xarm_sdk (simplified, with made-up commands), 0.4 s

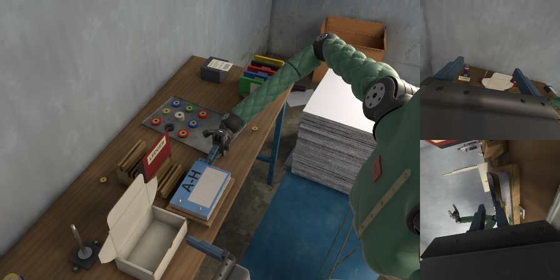R 611 -358 65, 37 92 -12, -4 -11 -99, 22. L 629 321 507, 88 -48 -7, -47 -88 12, 110. Base. Camera 543 626 1116, 5 -72 -69, -100 -6 -1
right.set_servo_cartesian([611.3, -357.8, 64.8, -96.7, -0.1, -21.6])
right.set_gripper_position(169)
left.set_servo_cartesian([629.5, 321.0, 507.0, 121.2, -81.9, 30.5])
left.set_gripper_position(850)
base.move(0.0, 0.0, 0.0)

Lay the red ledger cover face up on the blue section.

right.set_servo_cartesian([613.5, -411.6, 93.8, -95.7, -10.7, -20.4])
right.set_gripper_position(253)
left.set_servo_cartesian([629.2, 321.2, 507.2, 121.1, -81.8, 30.6])
